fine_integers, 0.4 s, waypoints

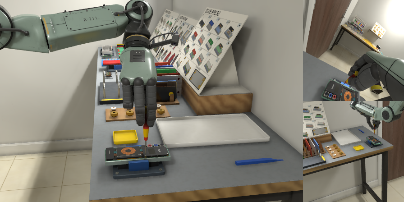R 577 -216 136, -5 -11 -99, -51 -85 12, 1, tips 21 45 148, 31 67 150, 8 63 149, -14 50 70. Base. Camera 245 -787 425, 49 80 -35, 85 -52 0
57723,-21649,13647,29132,-8130,-325,69,2112,4509,14824,3096,6665,15027,754,6311,14912,-1370,5050,7037,0,0,0

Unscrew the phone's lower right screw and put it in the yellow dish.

57382,-21441,13447,30221,-1095,71,77,2224,5069,14651,2933,6061,14815,803,6237,14961,-1371,5051,7022,-6,2,-1
